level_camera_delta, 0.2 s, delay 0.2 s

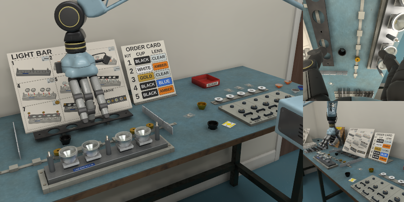R -227 371 852, 0 100 -3, 46 -2 -89, 133, tips 0 -80 176, 30 124 157, 0 76 178, -30 125 157. Base. Camera 1308, -2 39 92, 100 4 0

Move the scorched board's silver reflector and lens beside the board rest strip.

R519496438500500500474t500511500i500500500m500483500r500500500 B500500500
